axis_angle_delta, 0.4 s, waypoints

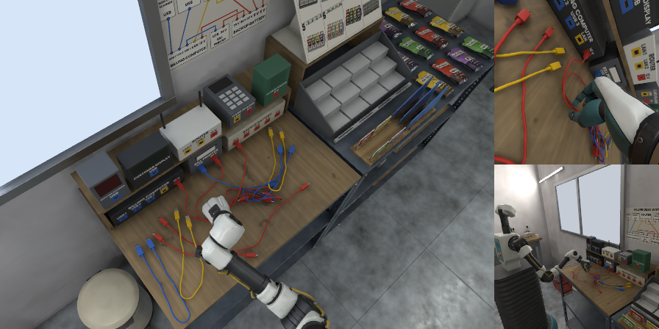R 498 -441 859, -9 -33 -94, 97 -25 0, 4, tips 15 33 124, 16 60 126, 7 43 74, -10 40 66, -22 39 60. Base. Camera 212 -91 1967, 25 -44 -86, -82 -57 5

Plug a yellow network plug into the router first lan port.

position: -0.1 -0.1 -1.1; gripper: 0.4; thumb: 0.0 0.0 0.0; index: 0.0 0.0 0.0; middle: -0.1 0.0 0.0; ring: 0.1 0.0 0.0; little: 0.0 0.0 0.0
